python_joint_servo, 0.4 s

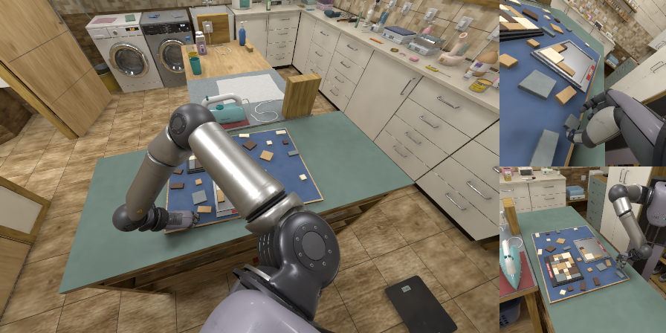R joints 108 19 41 101 113 84 31, 390 -141 39, 13 -17 -98, -79 -61 0, 22, tips 12 15 104, 13 63 105, 6 37 62, -8 34 56. Torso joints 828. Base. Head -57 52. Camera 92 -64 634, 34 -51 -79, -84 -55 0
arm.servo_j([1.893, 0.331, 0.716, 1.768, 1.977, 1.465, 0.541])
arm.gripper.move(0.022)
arm.move_thumb(0.012, 0.015, 0.104)
arm.move_index(0.013, 0.063, 0.105)
arm.move_middle(0.006, 0.037, 0.062)
arm.move_ring(-0.008, 0.034, 0.056)
torso.move(0.828)
base.move(0.000, 0.000, 0.000)
head.move(-0.990, 0.910)

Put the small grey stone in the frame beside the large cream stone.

arm.servo_j([1.857, 0.319, 0.705, 1.744, 1.963, 1.442, 0.545])
arm.move_index(0.013, 0.064, 0.105)
